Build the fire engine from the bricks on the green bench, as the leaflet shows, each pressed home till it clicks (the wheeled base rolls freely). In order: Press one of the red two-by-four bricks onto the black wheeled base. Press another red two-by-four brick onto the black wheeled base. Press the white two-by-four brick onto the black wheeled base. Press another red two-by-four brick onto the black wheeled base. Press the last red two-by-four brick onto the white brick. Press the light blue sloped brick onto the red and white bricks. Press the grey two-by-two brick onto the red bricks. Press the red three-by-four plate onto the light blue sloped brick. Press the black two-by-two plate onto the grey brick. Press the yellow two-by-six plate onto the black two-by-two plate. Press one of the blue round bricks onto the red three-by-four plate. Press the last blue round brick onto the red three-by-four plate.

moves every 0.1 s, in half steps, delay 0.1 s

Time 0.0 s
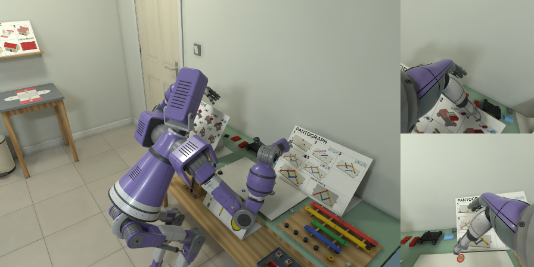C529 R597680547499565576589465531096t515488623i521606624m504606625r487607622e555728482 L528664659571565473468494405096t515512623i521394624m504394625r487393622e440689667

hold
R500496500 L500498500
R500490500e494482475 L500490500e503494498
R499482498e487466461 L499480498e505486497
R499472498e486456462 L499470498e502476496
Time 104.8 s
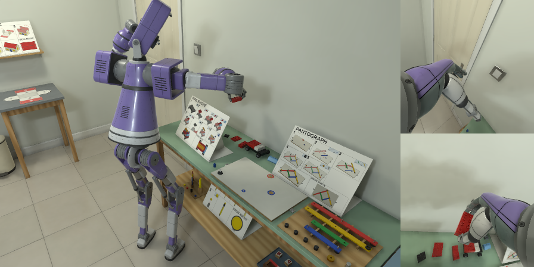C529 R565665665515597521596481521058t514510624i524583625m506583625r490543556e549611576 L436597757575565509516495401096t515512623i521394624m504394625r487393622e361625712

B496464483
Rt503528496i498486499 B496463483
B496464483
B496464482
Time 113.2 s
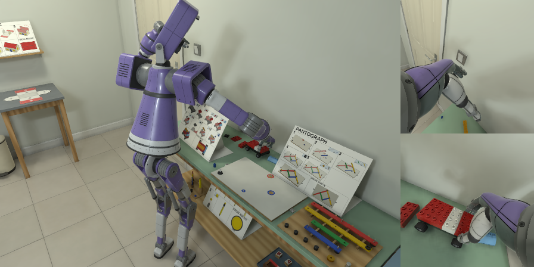C529 R603733627489598519583499555057t515511624i524582625m506583625r490543556e564648545 L483597733576565499504495400096t515512623i521394624m504394625r487393622e403625698

R496530492
R496530492
hold
hold
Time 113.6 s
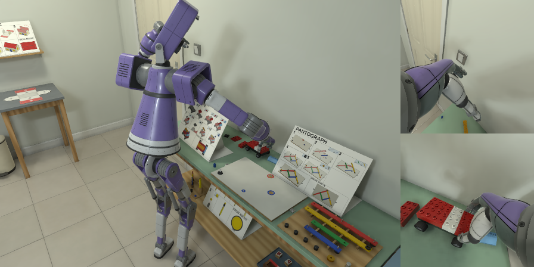C529 R603733627489597519583499555057t515511624i524583625m506583625r490543556e564649545 L483598733576565499504495400096t515512623i521394624m504394625r487393622e403625698

hold
hold
R498514496t502537492i498481498m500482497
R500502500t501513499i499494500m500494499
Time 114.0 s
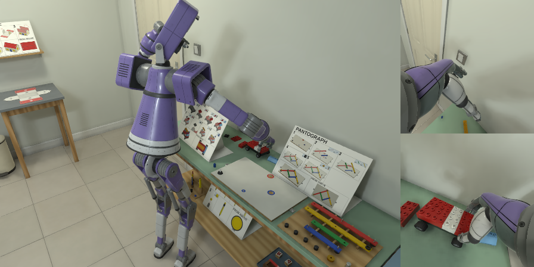C529 R603733627489598519583499555057t515511624i524583625m506583625r490543556e564649545 L483598733576565499504495400096t515512623i521394624m504394625r487393622e403625698

R500500502t500499500i500501500m499500500
Rt500499500m500501500
Rt500499500i500502500m500502500
R498500502t500499500i500502500m500502500
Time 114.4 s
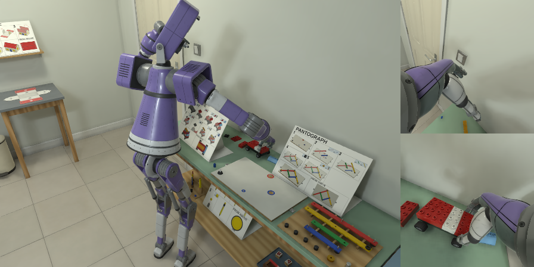C529 R603733627488598518583500555062t515508624i524585625m506585625r490543556e565648545 L484597733576565499504495400096t515512623i521394624m504394625r487393622e403625698

Rt500495500i500505500m500505500r500499502
Rt500492500i500509500m500509500r500499505
Rt500494500i500506500m500507500r500497506
Rt500498500i500501500m500502500r500498506
